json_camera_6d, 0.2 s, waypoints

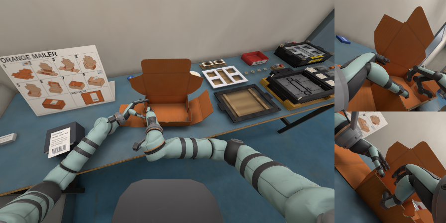R -73 31 561, -2 4 100, -17 -99 4, 30, tips 13 10 91, 13 69 92, 5 37 63. L -106 -13 583, 99 6 8, -1 88 -48, 81, tips 17 12 103, 18 -90 104, 0 -96 103. Base. Head 0 46. Camera 553, 0 -57 -82
{"right": {"position": [-0.073, 0.031, 0.561], "rotation": [-0.986, 0.167, -0.028, -0.168, -0.985, 0.036], "gripper": 0.030, "thumb": [0.013, 0.010, 0.091], "index": [0.013, 0.069, 0.092], "middle": [0.005, 0.037, 0.063]}, "left": {"position": [-0.106, -0.013, 0.583], "rotation": [0.101, -0.479, -0.872, -0.010, 0.876, -0.482], "gripper": 0.081, "thumb": [0.017, 0.012, 0.103], "index": [0.018, -0.090, 0.104], "middle": [0.000, -0.096, 0.103]}, "base": [0.000, 0.000, 0.000], "head": [0.002, 0.799]}

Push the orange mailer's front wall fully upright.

{"right": {"position": [-0.073, 0.032, 0.562], "rotation": [-0.986, 0.167, -0.028, -0.168, -0.985, 0.040], "gripper": 0.029, "thumb": [0.013, 0.011, 0.090], "index": [0.013, 0.069, 0.092], "middle": [0.005, 0.037, 0.062]}, "left": {"position": [-0.109, -0.010, 0.595], "rotation": [0.099, -0.490, -0.866, -0.003, 0.870, -0.493], "gripper": 0.081, "thumb": [0.013, 0.008, 0.104], "index": [0.018, -0.087, 0.105], "middle": [0.003, -0.088, 0.105]}, "base": [0.000, 0.000, 0.000], "head": [0.003, 0.798]}
